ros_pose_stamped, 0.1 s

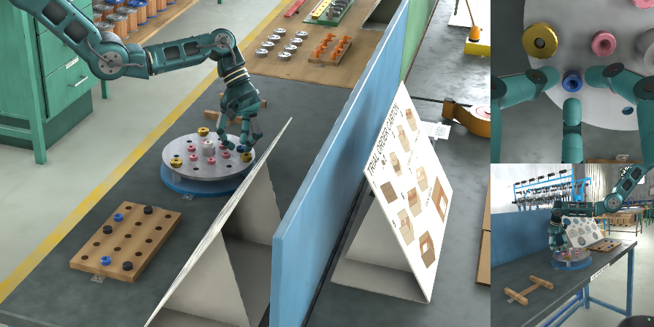R 579 -118 72, 0 0 -100, -32 95 0, 28, tips 0 -22 152, 19 11 152, -19 11 152. Base. Camera -131 -1537 940, 39 77 -50, 89 -45 1
pose: {position: {x: 0.5785, y: -0.1184, z: 0.0722}, orientation: {x: -0.161, y: 0.987, z: -0.001, w: 0.001}}
gripper: {position: 0.0276}
thumb: {thumb_x: 0.0000, thumb_y: -0.0221, thumb_z: 0.1519}
index: {index_x: 0.0188, index_y: 0.0109, index_z: 0.1523}
middle: {middle_x: -0.0194, middle_y: 0.0112, middle_z: 0.1524}
base: {forward: 0.0000, left: 0.0000, turn_left: 0.000}

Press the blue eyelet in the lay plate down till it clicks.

pose: {position: {x: 0.5785, y: -0.1183, z: 0.0723}, orientation: {x: -0.161, y: 0.987, z: -0.001, w: 0.001}}
gripper: {position: 0.0283}
thumb: {thumb_x: 0.0000, thumb_y: -0.0228, thumb_z: 0.1528}
index: {index_x: 0.0189, index_y: 0.0108, index_z: 0.1522}
middle: {middle_x: -0.0194, middle_y: 0.0111, middle_z: 0.1525}
